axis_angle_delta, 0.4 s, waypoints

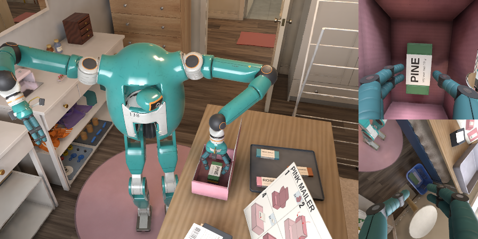R 404 -368 311, 35 35 -87, 72 50 49, 35, tips 0 -27 146, 12 25 147, -12 25 147. L 353 305 41, 15 -1 -99, -34 -94 -4, 58, tips 0 38 145, 12 -37 146, -12 -37 146. Base. Camera 1282 114 1061, -78 3 -62, 6 100 -2

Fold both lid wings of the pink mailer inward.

right position: 0.0 0.0 0.0; gripper: 3.5; thumb: 0.0 0.0 0.0; index: 0.0 0.0 0.0; middle: 0.0 0.0 0.0
left position: 0.0 0.0 3.1; gripper: 5.9; thumb: 0.0 0.1 0.0; index: 0.0 -0.1 0.0; middle: 0.0 -0.1 0.0
base: 0.0 0.0 0.0
